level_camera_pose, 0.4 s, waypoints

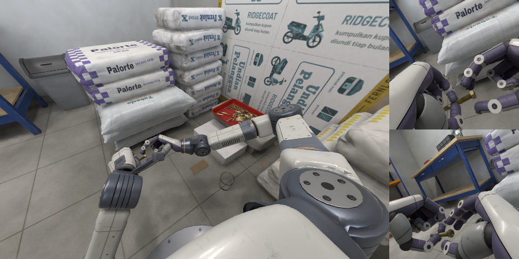R -185 420 295, -76 25 -59, -64 -39 66, 24, tips 15 27 125, 24 66 125, 6 66 126, -10 40 66, -21 39 59. L -220 432 276, -3 91 42, 64 34 -69, 0, tips 18 -34 107, 19 -50 108, 7 -45 63, -10 -43 56, -22 -41 51. Base. Head -32 44. Camera 833, 0 69 72, 100 0 0
R454605324424525441436461566024t500500500i500500500m500500500r500500500l500500500 L445608319497591542564534431000t500500500i500500500m500500500r500500500l500500500 B500500500 E500500

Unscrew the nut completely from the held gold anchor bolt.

R454605324424525441436460566008t500509500i500491500m500490500 Lt502488495i503514488l501501500
